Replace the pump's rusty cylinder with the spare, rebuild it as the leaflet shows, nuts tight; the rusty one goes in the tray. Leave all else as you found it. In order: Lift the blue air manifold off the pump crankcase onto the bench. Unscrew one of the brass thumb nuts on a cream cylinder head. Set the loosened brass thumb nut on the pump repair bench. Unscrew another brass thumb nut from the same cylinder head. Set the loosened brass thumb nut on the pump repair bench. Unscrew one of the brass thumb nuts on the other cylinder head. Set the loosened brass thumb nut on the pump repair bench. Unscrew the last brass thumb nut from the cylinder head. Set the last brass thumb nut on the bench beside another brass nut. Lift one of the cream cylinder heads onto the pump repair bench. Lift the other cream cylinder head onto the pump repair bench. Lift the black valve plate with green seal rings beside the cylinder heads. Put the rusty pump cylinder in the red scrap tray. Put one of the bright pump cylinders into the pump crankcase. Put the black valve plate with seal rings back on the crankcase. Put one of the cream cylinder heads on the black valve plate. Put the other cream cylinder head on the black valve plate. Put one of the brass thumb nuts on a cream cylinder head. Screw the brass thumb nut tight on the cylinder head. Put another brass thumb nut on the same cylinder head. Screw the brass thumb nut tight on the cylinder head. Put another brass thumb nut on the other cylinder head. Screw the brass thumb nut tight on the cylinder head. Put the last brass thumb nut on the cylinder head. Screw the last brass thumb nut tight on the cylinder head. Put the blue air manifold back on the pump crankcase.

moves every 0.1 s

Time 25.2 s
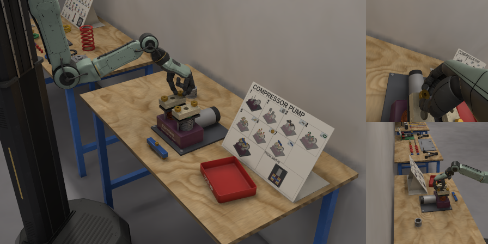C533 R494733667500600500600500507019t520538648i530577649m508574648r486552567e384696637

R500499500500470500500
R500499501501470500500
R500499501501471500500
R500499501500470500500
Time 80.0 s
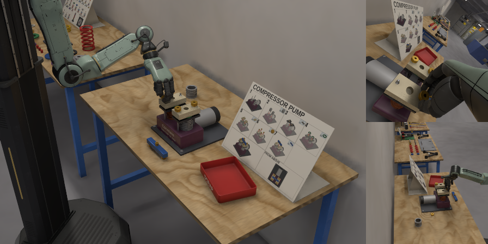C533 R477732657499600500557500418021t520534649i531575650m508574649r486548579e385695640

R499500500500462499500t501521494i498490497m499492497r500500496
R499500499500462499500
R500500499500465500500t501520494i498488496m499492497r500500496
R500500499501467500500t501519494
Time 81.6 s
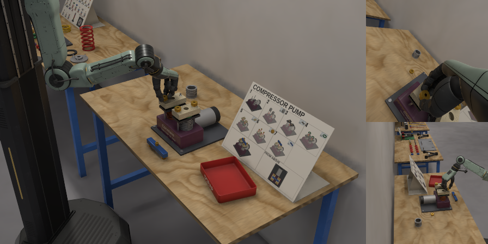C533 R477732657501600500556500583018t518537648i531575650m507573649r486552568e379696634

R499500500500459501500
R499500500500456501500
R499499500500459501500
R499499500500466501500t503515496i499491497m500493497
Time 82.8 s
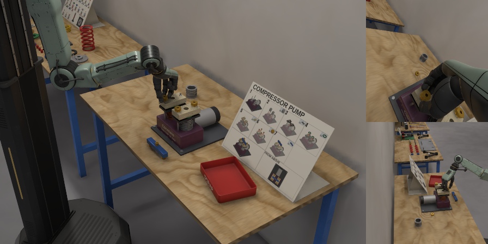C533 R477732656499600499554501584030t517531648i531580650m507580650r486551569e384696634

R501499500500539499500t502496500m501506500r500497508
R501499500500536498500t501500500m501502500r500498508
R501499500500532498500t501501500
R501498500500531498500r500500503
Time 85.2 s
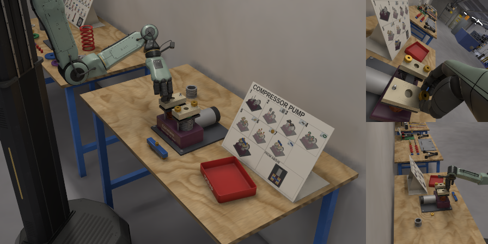C533 R477732657500600500533500406020t519535648i531575650m508573648r486549576e390695643

R500499500500487500500t502511497i499494498m500497499r500500497
R500500499501474500500t502513497i499492498r500500497
R500500499501465500500m499495499r500501497
R500499500500461500500t502514497i499491498m499495499r500501497
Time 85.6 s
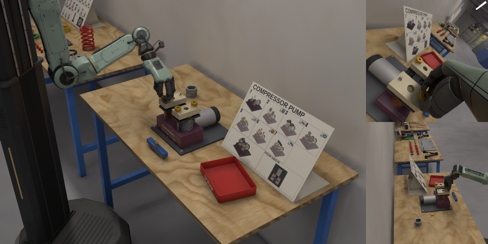C533 R477732656499600500569500427019t519536648i531575650m508573649r486549572e381696637

R500500500500462499500t502517496i498490497m499494498r500501497
R500500500500466499500t501518495i498488496m500494497r500501497
R499500500501469499500r500501497
R499500500501469500500r500501498
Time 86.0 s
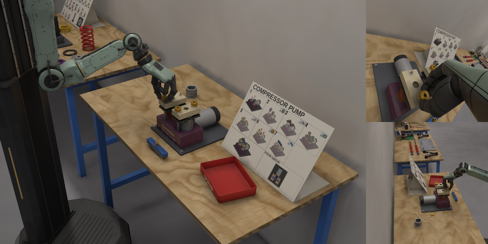C533 R477732656500600500596500471018t519537648i531575650m508573649r486550568e370696632

R499500500500470500500r500501498
R499500500500471499500
R499500500501472499500
R499500500501472500500
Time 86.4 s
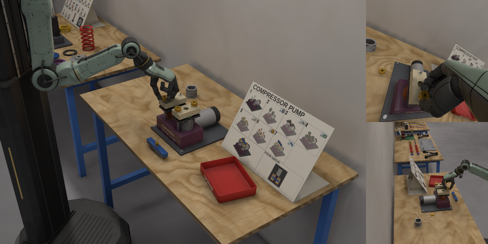C533 R477732656501600500599499515018t518537648i531575650m508573649r486551567e365695632

R499500500500471501500
R499500500500471501500
R499500500501471500500
R498500500501470500500
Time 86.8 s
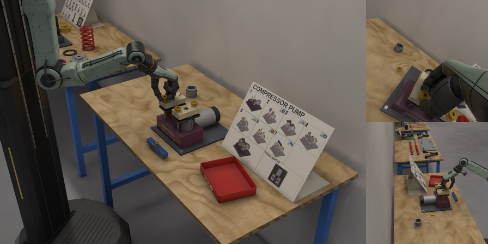C533 R477732656501600500583499556018t518537648i531575650m508573649r486551567e370696634

R498500500500467501500
R499500500500465501500
R499500500500463501500
R498500500500458501500
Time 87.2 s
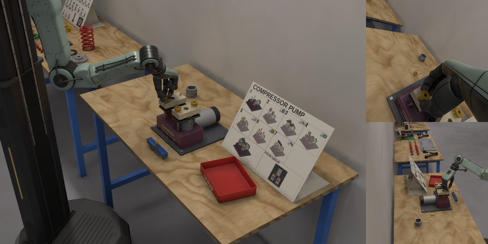C533 R477732657501600500541499591018t517537648i531575650m508574649r486551567e383696634

R498500500500455501500t504516495m500492497
R498500500500460501500
R498500499499467502500t504512497i498491498m500494498
R498499499499480501500t501504499i499497499m500498499
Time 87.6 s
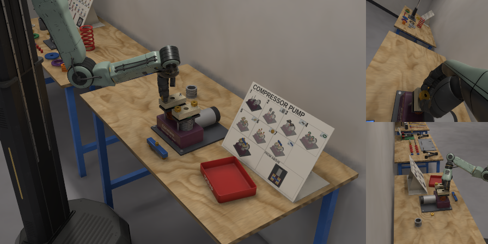C533 R478732657501600500487500599019t518537648i531575650m508574649r486551567e401693633

R498500499500494501500t499500500i500501500m500501500
R498500499500511501500t499500500
R498500499499527501500t500500499i500501500m500501500
R498500499499538500500t501499500i500501500m500501500
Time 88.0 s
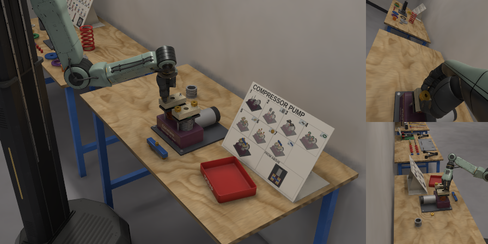C533 R477732657500600500510500600022t516535648i531576650m508576649r486551567e398694633

R499500500500545500500t501497500i500503500m500502500
R500500500500545500500t501494501i500507500m500506500r500499504
R500500499500541499500t502495501i500506500m500507500r500498506
R500500499500539499500t502497500r500499506
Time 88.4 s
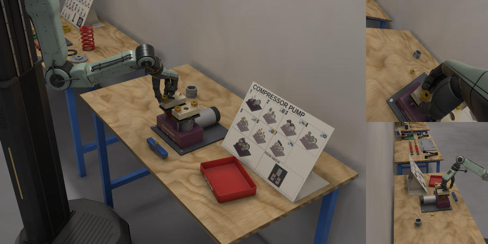C533 R477732656499600500567501574034t518530649i531583650m508583650r486550571e380696634

R501499500500536499500m500501500r500499507
R501499501499532498500t501500500r500499506
R500499500499530498500r500499506
R500499500500530499500
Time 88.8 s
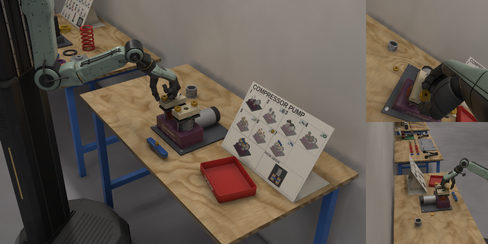C533 R476732656499600500594501535034t519530649i531583650m508583650r487549579e368696634

R501499500500529499500
R501499500500528499500
R500500500500529499500
R500500500500529499500
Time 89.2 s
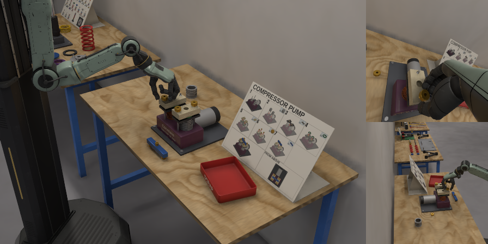C533 R477732656500600501600500491034t519530649i531583650m508583650r486549580e366695632

R500499501499529500500
R501499501499530500500
R501500500500530500500
R501500500500533500500
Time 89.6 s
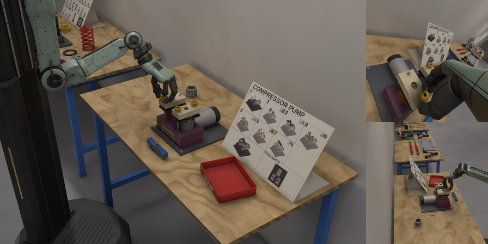C533 R477732656500600501585500447034t519530649i531583650m508583650r486549580e372696633

R500500500500537501500
R500500501500539501500t500502500i500497500m500499500
R501500501499536501500t500506500i500493500m500495500
R501500500499530501500t500509500m500492500
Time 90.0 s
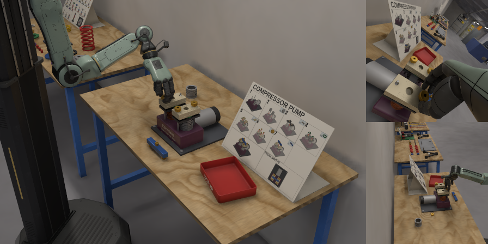C533 R477732656501600500544500410028t519533649i531579650m508580650r486549580e385696640

R500500500500519501500t500505500i500493500m500490501
R500499500500505501500t501499499i500494499m500496500
R500500499500487501500t501502500i500498500m501500500
R500500499500473501500t502510497i499496498m500499498r500500499
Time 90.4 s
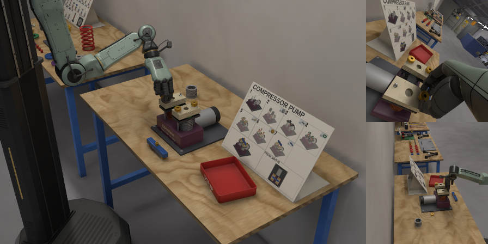C533 R477732656500600500547500412022t519533649i531574650m508575650r486549580e387695641

R499500500500465501500t501519496i498494498m500495498r500500496
R499500500500461500500t501522494i498491497m499492497
R500500499501461499500r500500496
R500500499501465499500i499490497r500500497
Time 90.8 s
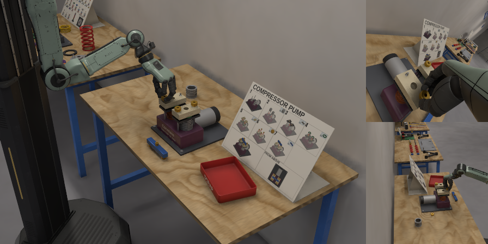C533 R477732657500600500587500450018t520537649i531575650m508573649r486549575e374696634

R500500499500468499500t500519494m500493497r500500497
R500500499500469499500r500501497
R500500499500470499500r500501497
R500500499501471500500
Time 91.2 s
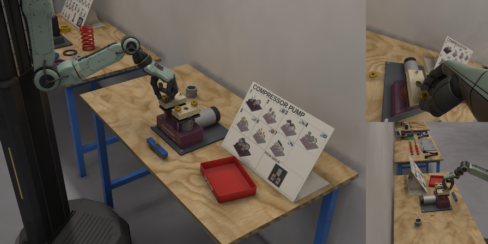C533 R477732657500600499600500494018t519538648i531575650m508574649r486550571e366696632

R500500499501471500500r500501497
R500500499500471500500
R500500500500471499500
R500500500501471500500t500518495i498490497r500501498
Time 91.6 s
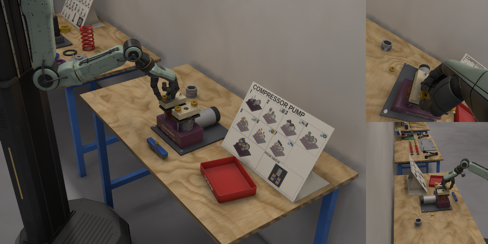C533 R477732657500600500593500537018t519538648i531575650m508574649r486550569e367696633

R500499499501471500500
R500500500500470500500
R500500500500467500500
R500500500500465501500
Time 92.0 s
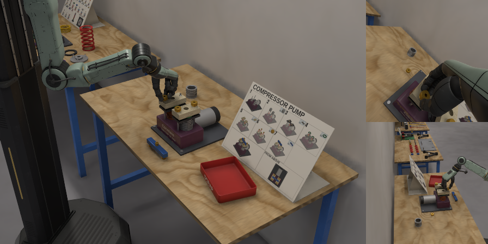C533 R477732657501600500565500576018t517538649i531574650m508574649r486551568e376696634

R500500500500462501500
R500500500500458501500
R499500500500456501500
R499500500500460501500
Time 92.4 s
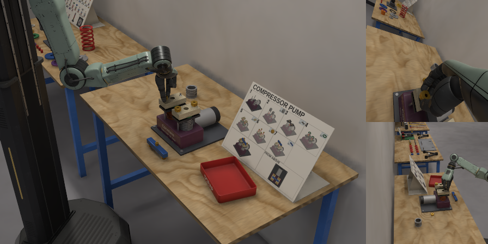C533 R477732657501600500507500600018t517538649i531574650m508575649r486551568e394694633

R499500500500468501500t503513496i499494498m500494497
R499499500500482501500t501504499i500498499m500498499
R499500500500496501500t500499500i500501500m500501500
R499500500500513500500
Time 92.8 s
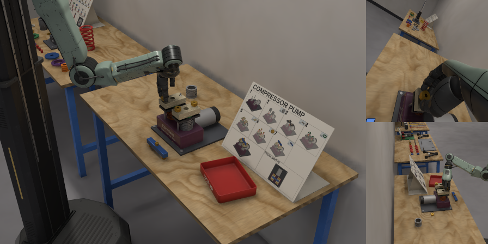C533 R477732657500600500487500599020t516536649i531575650m508575649r486551568e403692633

R499500499500528500500i500501500m500501500
R499500499500539500500t501500500i500502500m500501500
R500500500500545500500t501497500i500504500m500503500
R500500500500544499500t502492500i499508500m500507500r500499504
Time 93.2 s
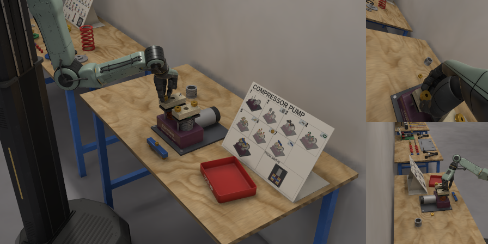C533 R477732657499600500544500590025t517534649i531578650m508579650r486551568e388695633

R500499500500541499500t503493500m500507500r500499506
R501499500500539499500t502496500i500504500m500504500r500499506
R501499499500536498500t501500500m500499500r500499507
R501499499499532498500m500498500r500499506
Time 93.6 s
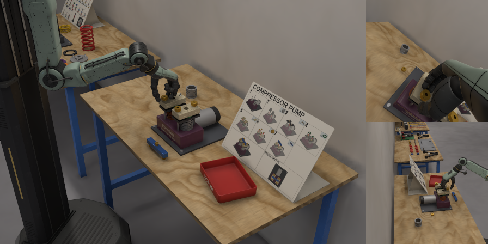C533 R477732656499600500584501554035t519529649i531583650m508583650r487550576e372696634

R501498500500530498500r500499505
R501498500500530498500
R500499500500529499500
R500498500500529499500
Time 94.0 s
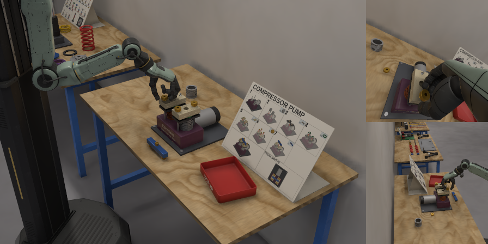C533 R477732656499600500599501512035t519529649i531583650m508583650r487549579e366696633

R500499500500529499500t501500500
R501499500500528499500
R501500501499529500500
R500500501499530500500
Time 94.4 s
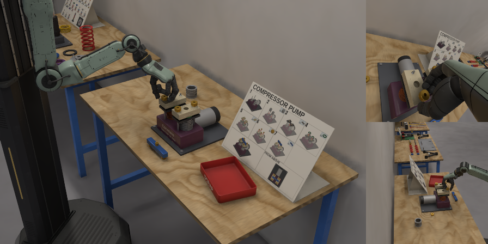C533 R477732656500600500595500468035t520529649i531583650m508583650r487549579e368696632

R500500500500531500500
R501500500500534500500
R501499500500538501500
R500499501500538501500t500503500i499498500m500498500
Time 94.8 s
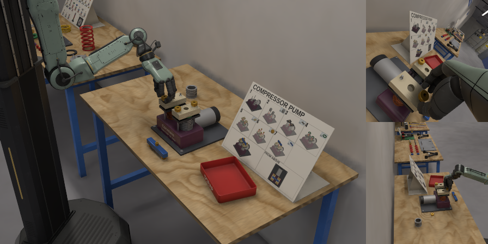C533 R477732656501600501564500424034t520529649i531583650m508583650r487549579e378696636

R501500501500535501500t500506500i499494500m500494500
R501500500499529501500t500509500i500491500m500491500
R500500500499518501500t500505500i500495500m500495500
R500500500500507501500t500499500i500495500m500495500
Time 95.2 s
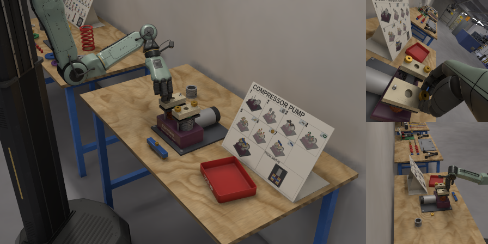C533 R477732657501600500533499406022t519534649i531576650m508575650r487549579e389695642

Rt501503499i500499500m500499500
Rt501511497i499496498m500496498r500500498
Rt502519495i499494498m500494497r500500496
R500500500t503522494i499492498m500493497
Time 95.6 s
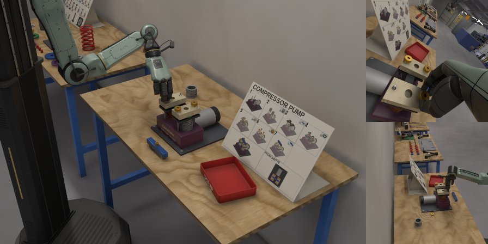C533 R477732657500600500533500406019t518535649i531575649m508573649r487549577e390695642

R500499500500496500500t503520494i499492498r500500497
R500500499500484500500m499493497r500500497
R501500499500472500500i498491497r500500497
R501500499500465500500r500501497
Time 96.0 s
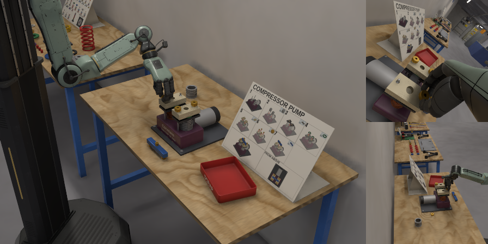C533 R477732657500600500559500419018t519536648i531575650m507572649r487549573e384696639

R500500499501461500500r500501497
R500499499501462500500
R500500500500465499500i499490497r500501497
R500500500500467499500
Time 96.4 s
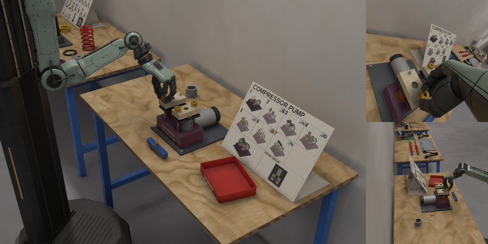C533 R477732656500600499593500463018t519537648i531575650m507572649r486550570e371696632

R500499500501469499500
R500500500501471499500t501518495m500495498r500501498
R500500501500472500500
R500499501500472500500
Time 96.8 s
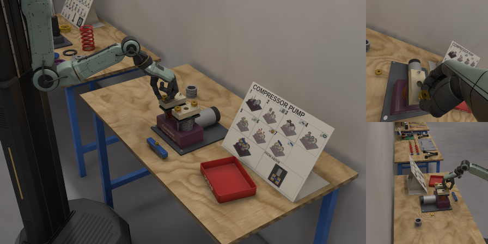C533 R477732656500600499600500506018t518537648i531575650m507573649r486552567e366695632

R500500500501472500500
R499500500501472500500
R499500501500472500500
R499500501500472500500
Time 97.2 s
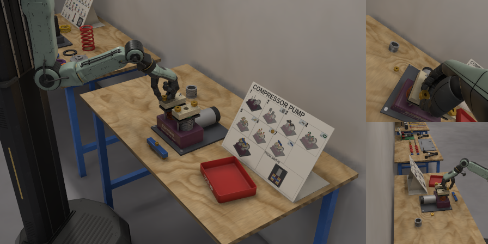C533 R477732656500600500588500548018t518537648i531575650m507573649r486552567e368696634

R499500500500470500500
R499500500500467501500
R499500500500465501500
R499500500500462501500
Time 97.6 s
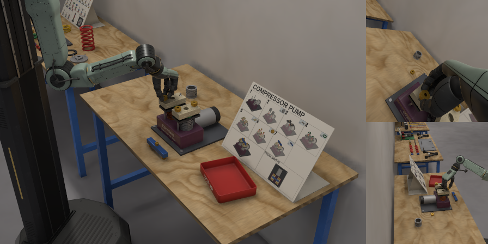C533 R477732656501600500553500585018t517538648i531576650m507574649r486552567e380696634

R499500500500458501500t505517495i498489496m500492497
R499500500500459501500
R499500500500464501500
R498498500500476501500
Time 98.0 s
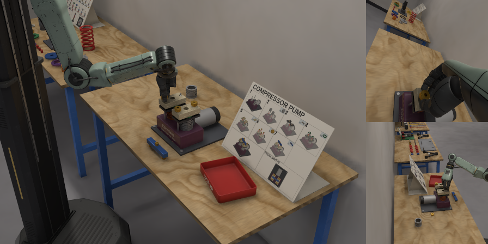C533 R477732656500600500498500600018t517537648i531575650m507573649r486552567e398694633

R498496500500490501500
R498495500
hold
hold
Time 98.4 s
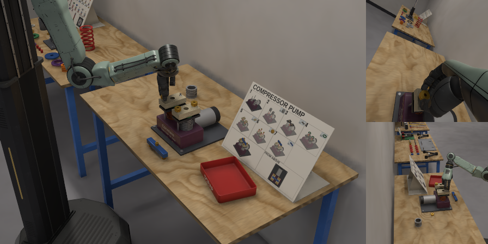C533 R477731656500600501493499600018t518537648i531575650m507573649r486552567e401693632

hold
R499493500499503500500
R499486499499506500500t505517495m500494498
R501478493500511500500
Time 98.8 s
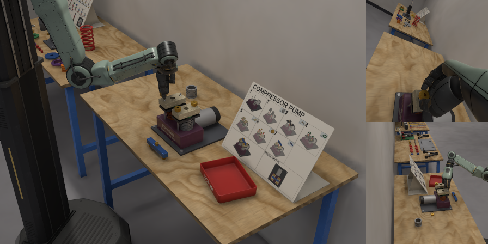C533 R477727656500600500499500600018t520537648i531576650m507572649r486552567e400693632

R505475485500515500500
R510484474500517500500
R514494464500518500500
R515499459500518500500
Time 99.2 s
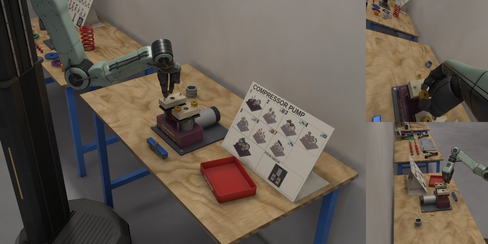C533 R481721643500600500525500597018t520537648i531576650m507572649r486552567e400693630

R515500459500518500500t501517494i498488496m500495498
R515500459499518500500
R515501459499518499500
R514503460499518499500
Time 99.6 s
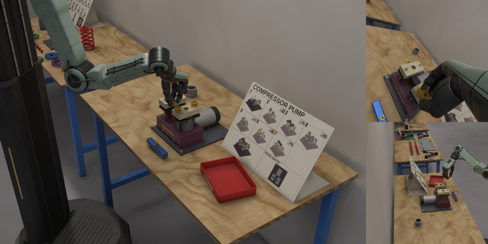C533 R488721625500600501550499586018t519537648i531576649m507572649r486552567e401692625

R514507460499519500500
R514513461499519500500
R513519464499518500500
R511527470499518499500
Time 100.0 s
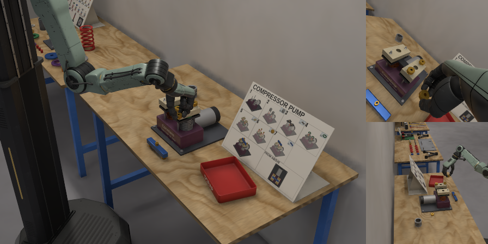C533 R493728609499600501572500569018t519537648i531575649m507572649r486552567e401692622

R509533476499518499500
R506538483499519500500
R504541488498519499500
R502543494498518499500
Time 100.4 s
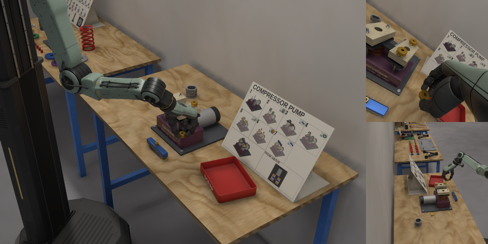C533 R496745602499600501589500546018t519537648i531575649m507572649r486552567e397693623

R500544498499518499500
R500544500499518499500
R500543501499518499500
R499540501499517499500
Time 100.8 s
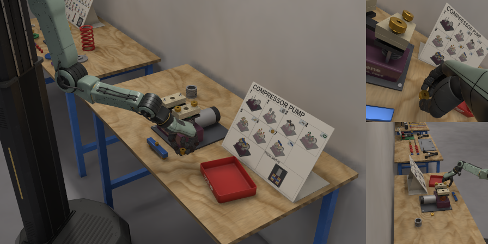C533 R496763601499600501598500520018t519537648i531575649m507572649r486552567e392694627

R499535501499515499500
R500526502499509499500
R499519501499504499500t501513497i498491498m500497499
R499511500t500504499i499497499m500499499
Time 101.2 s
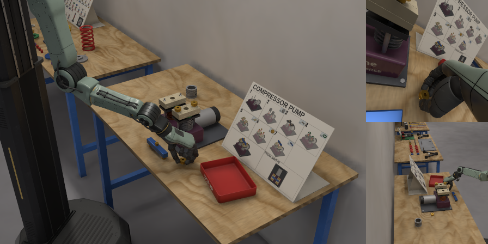C533 R496774601500600501600500508018t519537648i531576650m507572649r486552567e390695628

R500505501t500499500i500501500m500501500
hold
Ri500501500m500501500
Rt500499500i500501500m500501500
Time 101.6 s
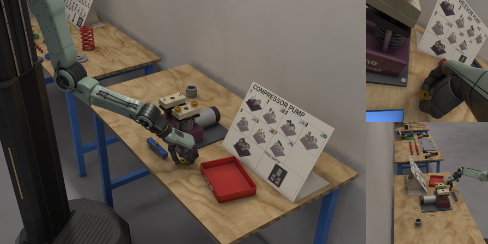C533 R496775601500600500600500508022t519535648i531578650m507574649r486552567e390695628

Rt500497500i500503500m500503500
Rt500493500i500507500m500510500r500499503
Rt501493500i500507500m500511500r500499506
Ri500504500m501508501r500499506
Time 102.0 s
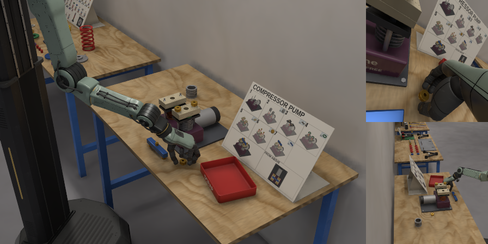C533 R496775601500600500600500509036t519528648i531584650m507584649r487550571e390695628

R499499500500501500500t501498500r500499507
R500494500500503500500r500499506
R500487500500506500500r500498505
R500478500500510500500r500499503
